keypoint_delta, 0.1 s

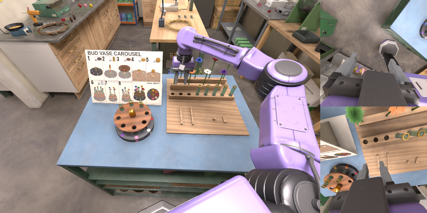R 103 452 554, -1 100 -1, 100 1 -4, 34. L -543 193 49, 0 100 0, 92 0 38, 94. Base. Head -23 50. Camera 635, 0 76 65, 100 0 0

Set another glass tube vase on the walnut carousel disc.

R565516528500500499500500499 L500500500 B500500500
